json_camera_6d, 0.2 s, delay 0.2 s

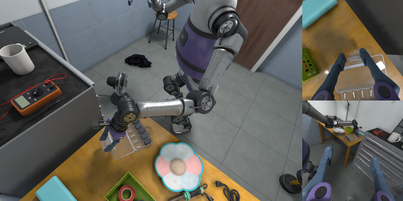R -64 -551 906, -5 94 -34, -100 -7 -5, 100. L -191 180 679, -51 69 51, -50 -72 48, 39. Camera 726, 9 -59 -80
{"right": {"position": [-0.064, -0.551, 0.906], "rotation": [0.072, -0.340, -0.938, -0.996, -0.068, -0.052], "gripper": 0.100}, "left": {"position": [-0.191, 0.180, 0.679], "rotation": [-0.700, 0.009, -0.714, -0.499, -0.722, 0.480], "gripper": 0.039}}

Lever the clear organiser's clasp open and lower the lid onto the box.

{"right": {"position": [-0.064, -0.551, 0.906], "rotation": [0.072, -0.341, -0.937, -0.996, -0.068, -0.052], "gripper": 0.100}, "left": {"position": [-0.190, 0.180, 0.678], "rotation": [-0.700, 0.009, -0.714, -0.498, -0.722, 0.480], "gripper": 0.025}}
